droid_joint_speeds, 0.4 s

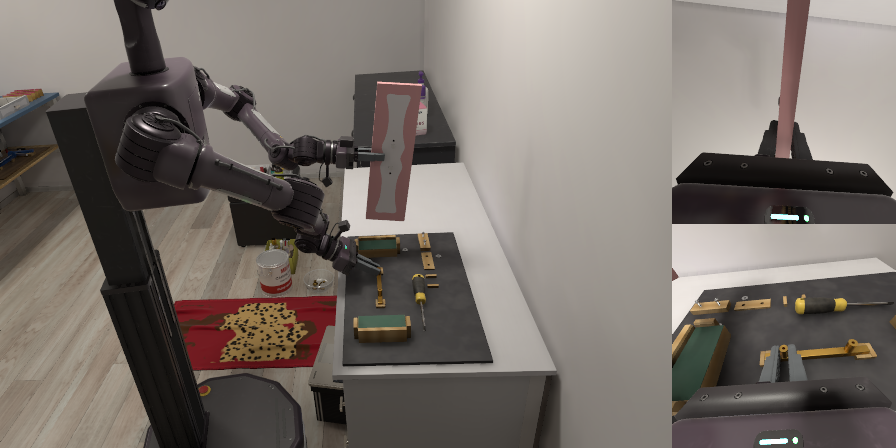R joints 60 -1 -122 70 -26 -75 -28, 523 26 38, 83 -15 -53, -17 -98 0, 11. L joints 41 59 -83 120 45 -36 47, 575 161 321, 98 -17 -12, 17 99 0, 17. Torso joints 809. Base. Camera 320 -1122 863, 8 86 -50, 99 -13 -7

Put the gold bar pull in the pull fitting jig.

[0.00, 0.00, 0.00, -0.01, 0.00, 0.01, 0.00, 0.76, 0.00, 0.00, 0.00, 0.00, 0.00, 0.00, 0.00, 1.00, 0.000, 0.000, 0.000, 0.000]
